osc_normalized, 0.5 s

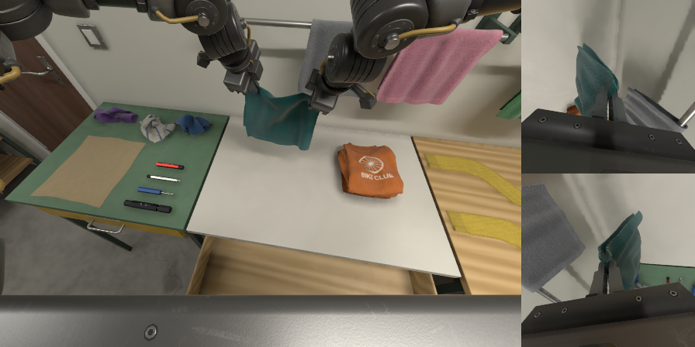R 598 -142 1232, 62 6 -78, -76 32 -57, 5. L 656 19 1233, 51 -25 -82, 76 -33 57, 5. Base. Head 0 54. Camera 123 0 1557, 58 0 -81, 0 -100 0

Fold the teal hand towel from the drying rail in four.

[-0.005, -0.148, -0.413, 0.058, 0.073, -0.056, 1.00, 0.068, -0.167, -0.414, 0.046, 0.080, -0.068, 1.00, 0.000, 0.000, 0.000, 0.000, 0.000]
